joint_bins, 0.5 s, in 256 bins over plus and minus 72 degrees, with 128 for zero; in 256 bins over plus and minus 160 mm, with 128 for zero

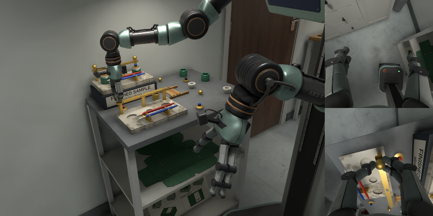R joints 44 6 44 4 -89 74, 632 -292 101, 0 0 -100, 21 -98 0, 12, tips 0 -14 145, 12 15 146, -12 15 146. L joints -13 1 125 1 -87 91, 432 241 141, 42 0 -91, 0 -100 0, 126, tips 0 75 145, 12 -74 147, -12 -74 147. Torso joints 882. Base. Camera 584 670 534, -12 -88 -46, -98 17 -6

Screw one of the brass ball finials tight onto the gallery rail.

128 128 127 128 128 204 1 128 128 128 128 128 128 128 128 128 128 128 128 128 128 128 255 128 128 128 128 128 128 128 128 128 128 128 128 128
